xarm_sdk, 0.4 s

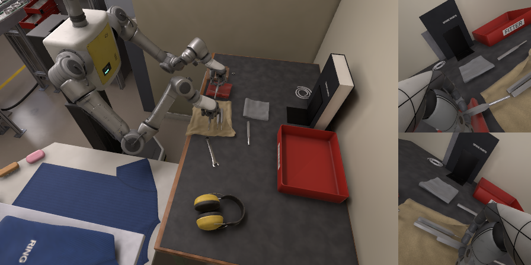R 665 -126 987, 7 9 -99, 100 -3 7, 0, tips 18 39 122, 19 61 124, 7 48 70, -11 46 61. L 671 103 993, 8 -14 -99, -100 1 -8, 0, tips 18 -40 122, 19 -62 124, 7 -48 69, -11 -45 62. Base. Camera 761 -887 1820, -12 61 -78, 98 19 -1
right.set_servo_cartesian([664.5, -125.7, 987.5, 176.2, -5.1, 88.8])
right.set_gripper_position(0)
right.move_thumb(17.7, 38.8, 122.3)
right.move_index(19.3, 60.8, 124.0)
right.move_middle(7.0, 47.9, 69.6)
right.move_ring(-10.6, 45.5, 61.4)
left.set_servo_cartesian([671.0, 102.6, 992.6, -175.5, -7.8, -90.9])
left.set_gripper_position(0)
left.move_thumb(17.9, -39.8, 122.4)
left.move_index(19.1, -61.7, 123.7)
left.move_middle(7.1, -48.0, 69.4)
left.move_ring(-11.0, -45.5, 61.9)
base.move(0.0, 0.0, 0.0)

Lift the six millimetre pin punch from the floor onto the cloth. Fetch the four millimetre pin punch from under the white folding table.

right.set_servo_cartesian([672.1, -101.9, 981.4, 178.0, -4.5, 88.1])
right.set_gripper_position(3)
right.move_thumb(15.7, 44.9, 120.4)
right.move_index(20.0, 55.4, 121.1)
right.move_middle(7.0, 48.0, 69.7)
left.set_servo_cartesian([671.7, 120.6, 993.1, -175.9, -9.1, -89.5])
left.move_thumb(15.9, -44.8, 120.4)
left.move_index(19.9, -56.9, 121.6)
left.move_middle(7.1, -48.1, 69.4)
base.move(0.2, -0.1, 0.0)
